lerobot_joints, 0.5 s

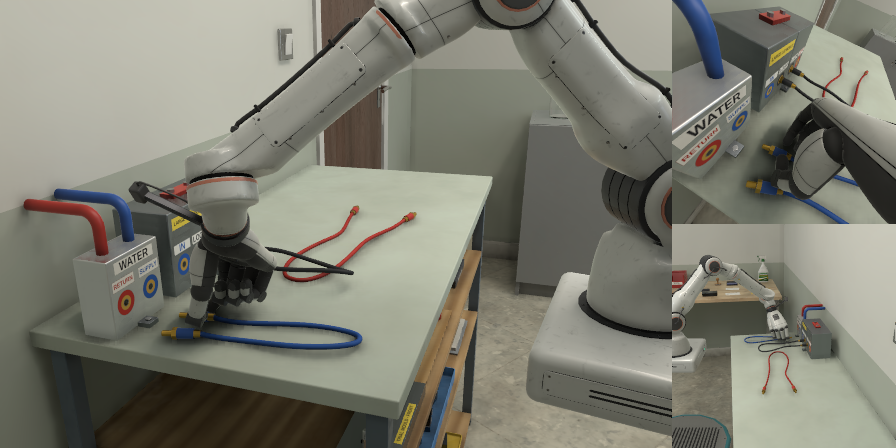R joints -34 36 93 -60 66 122, 664 247 2, 24 18 -95, 27 -96 -11, 9, tips 24 45 154, 25 89 157, 9 61 105, -14 57 94, -31 56 84. Torso joints 490. Base. Camera 82 892 442, 45 -83 -32, -88 -47 -2
{"j1.pos": -33.5, "j2.pos": 35.6, "j3.pos": 92.8, "j4.pos": -59.7, "j5.pos": 65.7, "j6.pos": 121.8, "grip.pos": 6, "thumb_x.pos": 24.1, "thumb_y.pos": 45.1, "thumb_z.pos": 154.3, "index_x.pos": 24.9, "index_y.pos": 88.7, "index_z.pos": 156.9, "middle_x.pos": 9.3, "middle_y.pos": 61.5, "middle_z.pos": 105.0, "ring_x.pos": -13.9, "ring_y.pos": 56.9, "ring_z.pos": 93.9, "little_x.pos": -30.5, "little_y.pos": 55.5, "little_z.pos": 84.5, "t1.pos": 490.1, "forward.pos": 0.0, "left.pos": 0.0, "turn_left.pos": 0.0}

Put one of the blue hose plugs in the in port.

{"j1.pos": -34.8, "j2.pos": 40.3, "j3.pos": 87.5, "j4.pos": -66.4, "j5.pos": 76.9, "j6.pos": 123.9, "grip.pos": 6, "thumb_x.pos": 23.7, "thumb_y.pos": 45.0, "thumb_z.pos": 154.3, "index_x.pos": 24.7, "index_y.pos": 88.4, "index_z.pos": 156.8, "middle_x.pos": 9.2, "middle_y.pos": 61.6, "middle_z.pos": 105.3, "ring_x.pos": -13.9, "ring_y.pos": 57.0, "ring_z.pos": 93.5, "little_x.pos": -30.2, "little_y.pos": 55.5, "little_z.pos": 84.5, "t1.pos": 490.0, "forward.pos": 0.2, "left.pos": 0.0, "turn_left.pos": 0.0}
